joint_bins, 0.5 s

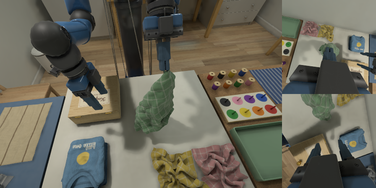R joints -2 17 98 13 -107 -73, 554 -151 231, 13 23 -97, 98 -19 9, 60. L joints -24 13 121 -15 -98 17, 555 65 353, 62 0 -79, 0 -100 0, 2. Torso joints 796. Base. Camera 826 -25 609, -58 4 -81, 12 99 -4

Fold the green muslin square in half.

128 128 128 128 128 128 162 135 89 143 135 146 129 0 128 128 128 128
